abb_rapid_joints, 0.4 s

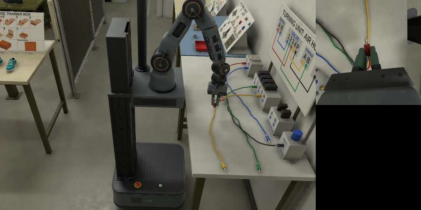R joints 12 18 139 -38 27 120, 342 -113 945, -4 -28 -96, -99 13 0, 14. Torso joints 568. Base. Camera 38 -1249 1843, 0 77 -63, 100 2 3
MoveAbsJ [11.7,17.6,139.1,-38.3,27.5,120.4], vmax, fine, tool0;
g_MoveTo 13.5;
Set_torso [568.1];
Set_base [0.0,0.0,0.0];

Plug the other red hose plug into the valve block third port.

MoveAbsJ [5.6,19.3,135.9,-39.4,25.5,110.6], vmax, fine, tool0;
g_MoveTo 0.1;
Set_base [0.1,0.0,0.0];
